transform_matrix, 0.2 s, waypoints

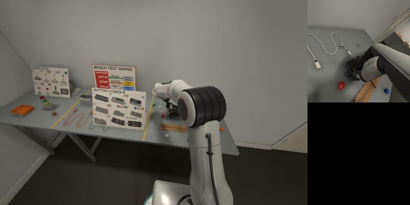R 679 104 929, 1 0 -100, 49 -87 1, 6, tips 21 46 177, 23 83 178, 10 63 98, -14 59 88, -31 58 79. Base. Head 8 41. Camera 25 169 1578, 75 11 -66, 14 -99 0
matrix: 0.869 0.495 0.007 0.679 0.495 -0.869 -0.005 0.104 0.004 0.008 -1.000 0.929; gripper: 0.006; thumb: 0.021 0.046 0.177; index: 0.023 0.083 0.178; middle: 0.010 0.063 0.098; ring: -0.014 0.059 0.088; little: -0.031 0.058 0.079
base: 0.000 0.000 0.000
head: 0.141 0.715

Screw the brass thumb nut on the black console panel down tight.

matrix: 0.869 0.495 0.008 0.680 0.495 -0.869 -0.005 0.104 0.005 0.008 -1.000 0.929; gripper: 0.010; thumb: 0.023 0.041 0.177; index: 0.023 0.087 0.178; middle: 0.010 0.063 0.097
head: 0.139 0.715
